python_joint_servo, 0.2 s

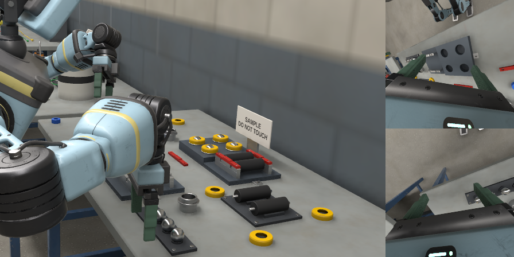R joints 132 80 -91 132 99 -97 52, 362 -353 115, -1 0 -100, 0 100 0, 110. L joints 78 72 -22 116 120 -105 25, 378 324 187, -12 -49 -86, 37 78 -50, 110. Torso joints 375. Base. Camera 164 -1235 564, 30 91 -28, 95 -29 6
right.servo_j([2.297, 1.400, -1.596, 2.303, 1.728, -1.692, 0.913])
right.gripper.move(0.110)
left.servo_j([1.364, 1.255, -0.389, 2.032, 2.090, -1.826, 0.434])
left.gripper.move(0.110)
torso.move(0.375)
base.move(0.000, 0.000, 0.000)

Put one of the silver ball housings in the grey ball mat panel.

right.servo_j([2.298, 1.401, -1.596, 2.303, 1.729, -1.693, 0.912])
left.servo_j([1.482, 1.101, -0.559, 1.964, 2.050, -1.852, 0.513])
